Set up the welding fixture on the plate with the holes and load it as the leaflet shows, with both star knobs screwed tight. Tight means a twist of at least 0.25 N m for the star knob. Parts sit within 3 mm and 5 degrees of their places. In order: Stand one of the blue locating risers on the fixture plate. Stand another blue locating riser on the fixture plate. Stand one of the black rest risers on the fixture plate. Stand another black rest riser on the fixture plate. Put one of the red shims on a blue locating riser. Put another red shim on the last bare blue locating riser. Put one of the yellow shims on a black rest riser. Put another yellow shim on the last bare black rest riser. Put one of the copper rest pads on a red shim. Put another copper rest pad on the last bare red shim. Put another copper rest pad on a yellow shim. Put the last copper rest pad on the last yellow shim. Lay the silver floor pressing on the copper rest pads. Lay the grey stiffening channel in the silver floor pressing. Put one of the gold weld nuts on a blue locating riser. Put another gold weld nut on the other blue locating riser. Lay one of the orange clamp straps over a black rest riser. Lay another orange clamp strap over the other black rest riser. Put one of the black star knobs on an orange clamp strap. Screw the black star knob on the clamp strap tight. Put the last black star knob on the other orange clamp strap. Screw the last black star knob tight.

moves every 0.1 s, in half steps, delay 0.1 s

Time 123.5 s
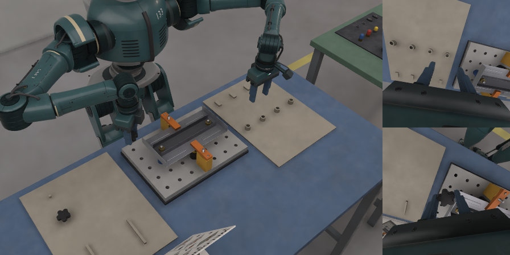C546 R457743475500600500521500598039e385691449 L565736519500600499421499438053e576682591

R579492583502424500500 L520512516
R575496585500430500500e634494495 L506508506
R573502587500442498500e630494507
R569506587502456498500
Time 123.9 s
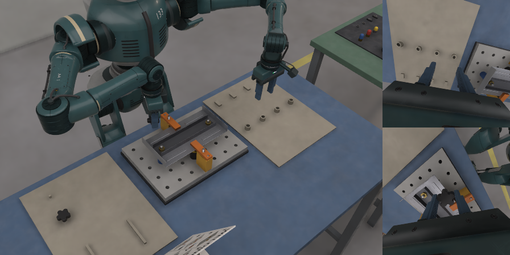C546 R472741490499600500474500597039e412690445 L568738522500600500421500439050e576683596

R555512573502474500500
R536518548500488500500
R518516526
R506508510
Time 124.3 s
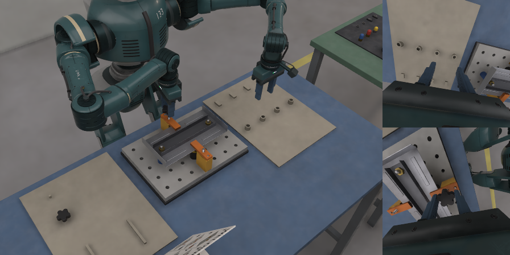C546 R484744505499600500453500588039e433691449 L568738522501600500421500439050e576683596

hold
hold
R500510500
R500518500
R500522500
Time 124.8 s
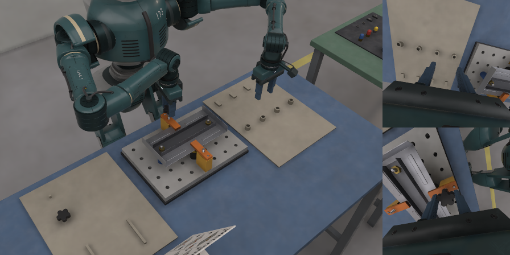C546 R484745506500600500453500588039e435692450 L568738522501600500421501439050e576683596

R500518500
hold
R500504500
hold
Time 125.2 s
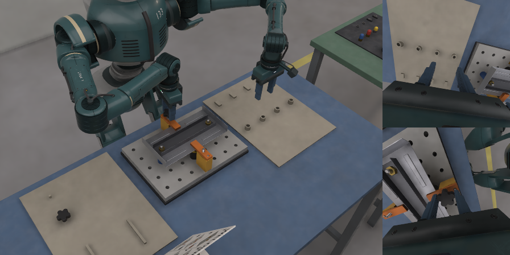C546 R484749506500600500453500589039e435694450 L568738522501600500421501439050e576683596

hold
R500500500502542500500
R500500500502586500500
R500500500500608500500
R500500500502608500500
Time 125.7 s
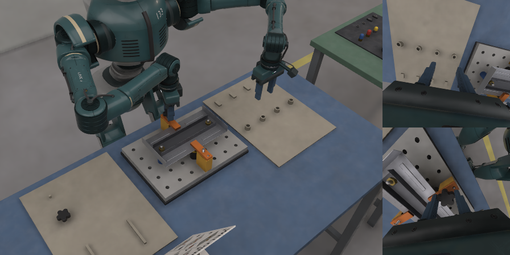C546 R484749506500600500471500596039e435695450 L568738522501600500421500439050e576683596

R500500500502608500500
R500500500500608500500
R500500498500610500500e502500502
R500500498500610500500
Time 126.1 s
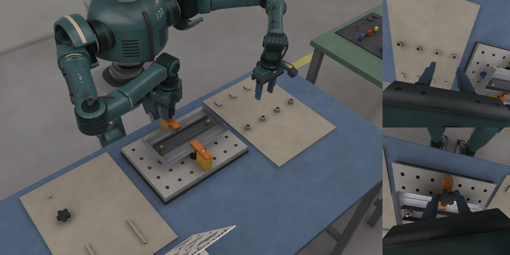C546 R484749506500600500555500584039e435696450 L568738522501600500421500439050e576683596

R500500498500610500500
R500500498500608500500
R500500498500608500500
R500500498500610500500
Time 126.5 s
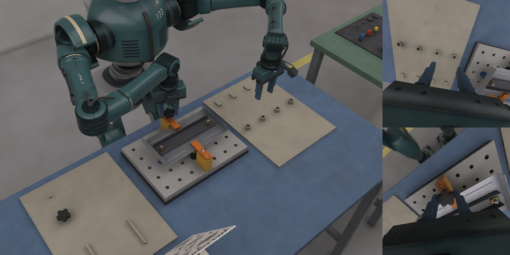C546 R484749506500600499598500521039e435697450 L568738522501600500421500438050e576683596

R500500498500610502500
R500500498500610502500
R498500498500608502500
R498500498500608502500
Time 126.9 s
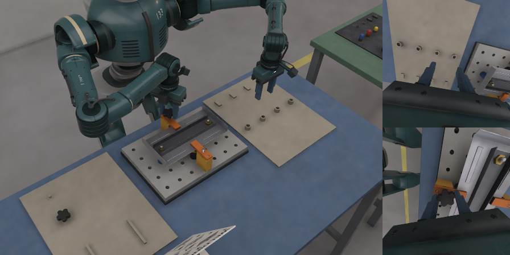C546 R484749506500600499589500455039e435699450 L568738522501600500421500439050e576683596

R498500498500610502500
R498500498500610502500
R498500500500610502500
R498500500502608502500e500502502
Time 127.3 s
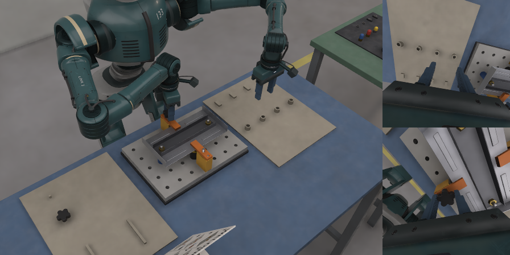C546 R484749506500600499522499402039e435701450 L568738522501600500421500439050e576683596

R498500500502608502500
R498500500502610502500 L500500500
R498500500502610502500
R498500500500610502500
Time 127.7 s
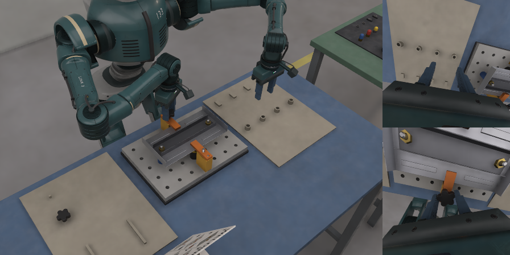C546 R484749506499600500447499415039e435702451 L568738522501600500421500439050e576683596

R498500500500608500500
R498500500500608500500
R500500500500608502500
R500500500500604502500
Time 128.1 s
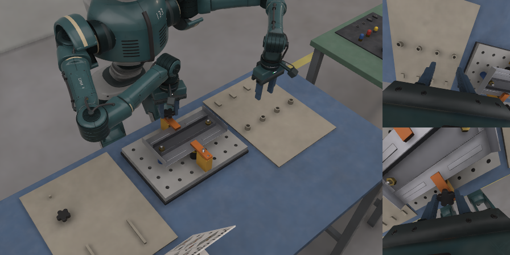C546 R484749506499600500406499467039e434704451 L568738522501600500421500439050e576683596

R500500500500578500500
R500500500500546500514
R500500500500520502512
hold
